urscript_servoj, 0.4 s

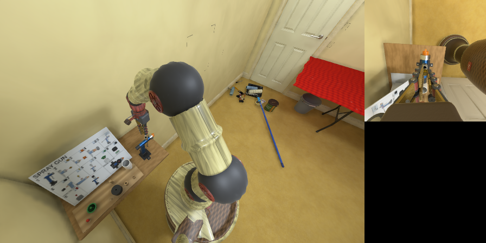R joints 12 -10 46 97 7 47 71, 485 -70 252, 1 9 -100, -100 -4 -1, 10. Torso joints 276. Base. Camera 22 132 959, 37 -47 -80, -78 -62 0
servoj([0.2082, -0.1685, 0.8029, 1.6905, 0.1236, 0.8277, 1.2423])
rq_move(236)
set_torso([0.276])
set_base([0.000, 0.000, 0.0000])

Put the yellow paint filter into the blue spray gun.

servoj([0.2076, -0.1630, 0.8088, 1.6903, 0.1227, 0.8144, 1.2433])
rq_move(243)
